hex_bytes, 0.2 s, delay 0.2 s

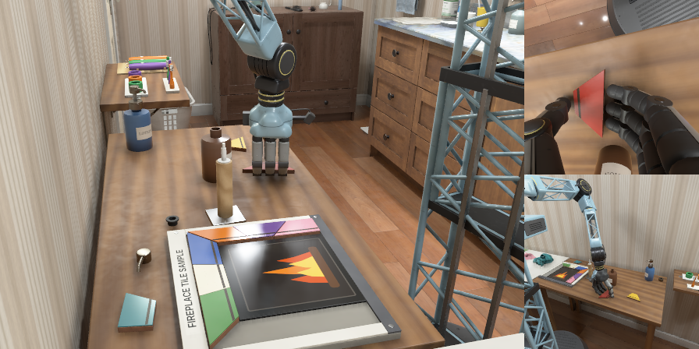R 22 498 1148, 0 100 10, 0 10 -100, 58, tips 0 -81 176, 30 1 172, 0 1 172, -30 1 172. Camera 514, 0 41 91, 100 -1 0

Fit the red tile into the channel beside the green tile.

800800800800800800CAB80086480B8007EE7FA8008008008007E57EE
